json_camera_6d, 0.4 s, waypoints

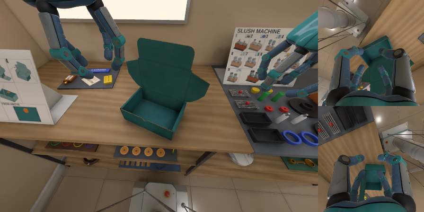R 262 -50 234, 2 63 77, -93 29 -21, 45, tips 0 -29 123, 29 0 123, 0 29 123, -29 0 123. L -109 -79 190, 1 65 76, -98 -14 14, 50, tips 0 32 123, 31 0 123, 0 -31 123, -32 0 123. Base. Head 4 49. Camera 1220, 0 -65 -76
{"right": {"position": [0.262, -0.050, 0.234], "rotation": [0.355, 0.719, -0.598, -0.935, 0.286, -0.212], "gripper": 0.045, "thumb": [0.000, -0.029, 0.123], "index": [0.029, 0.000, 0.123], "middle": [0.000, 0.029, 0.123], "ring": [-0.029, 0.000, 0.123]}, "left": {"position": [-0.109, -0.079, 0.190], "rotation": [-0.193, 0.744, -0.640, -0.981, -0.137, 0.137], "gripper": 0.050, "thumb": [0.000, 0.032, 0.123], "index": [0.031, 0.000, 0.123], "middle": [0.000, -0.031, 0.123], "ring": [-0.032, 0.000, 0.123]}, "base": [0.000, 0.000, 0.000], "head": [0.067, 0.858]}

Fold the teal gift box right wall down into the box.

{"right": {"position": [0.137, 0.004, 0.320], "rotation": [0.358, 0.851, -0.383, -0.924, 0.382, -0.013], "gripper": 0.045, "thumb": [0.000, -0.029, 0.123], "index": [0.029, 0.000, 0.123], "middle": [0.000, 0.029, 0.123], "ring": [-0.029, 0.000, 0.123]}, "left": {"position": [-0.110, -0.079, 0.191], "rotation": [-0.194, 0.744, -0.640, -0.981, -0.137, 0.138], "gripper": 0.050, "thumb": [0.000, 0.031, 0.122], "index": [0.032, 0.000, 0.123], "middle": [0.000, -0.031, 0.123], "ring": [-0.032, 0.000, 0.123]}, "base": [0.000, 0.000, 0.000], "head": [0.069, 0.856]}
